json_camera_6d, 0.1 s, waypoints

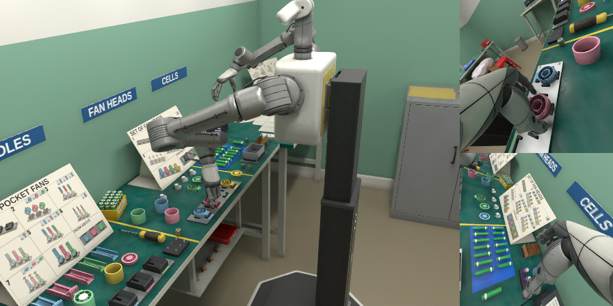R -18 -301 2137, 4 92 40, -92 18 -34, 104, tips 9 -10 133, 25 112 135, 6 113 135, -11 113 131. L -82 196 1656, 4 92 40, -27 -37 89, 43, tips 12 -11 134, 16 -94 135, 7 -47 80, -11 -44 70. Base. Camera 863, -4 -92 -40
{"right": {"position": [-0.018, -0.301, 2.137], "rotation": [0.379, 0.353, -0.855, -0.925, 0.181, -0.336], "gripper": 0.104, "thumb": [0.009, -0.010, 0.133], "index": [0.025, 0.112, 0.135], "middle": [0.006, 0.113, 0.135], "ring": [-0.011, 0.113, 0.131]}, "left": {"position": [-0.082, 0.196, 1.656], "rotation": [-0.962, 0.141, -0.233, -0.269, -0.373, 0.888], "gripper": 0.043, "thumb": [0.012, -0.011, 0.134], "index": [0.016, -0.094, 0.135], "middle": [0.007, -0.047, 0.080], "ring": [-0.011, -0.044, 0.070]}, "base": [0.000, 0.000, 0.000]}

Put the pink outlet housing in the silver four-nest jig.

{"right": {"position": [-0.018, -0.301, 2.137], "rotation": [0.388, 0.351, -0.852, -0.921, 0.185, -0.344], "gripper": 0.104, "thumb": [0.009, -0.010, 0.133], "index": [0.025, 0.112, 0.135], "middle": [0.007, 0.113, 0.135], "ring": [-0.011, 0.113, 0.131]}, "left": {"position": [-0.083, 0.185, 1.652], "rotation": [-0.962, 0.140, -0.233, -0.269, -0.373, 0.888], "gripper": 0.031, "thumb": [0.012, -0.021, 0.134], "index": [0.017, -0.083, 0.135], "middle": [0.007, -0.047, 0.077], "ring": [-0.011, -0.044, 0.068]}, "base": [0.000, -0.001, 0.001]}
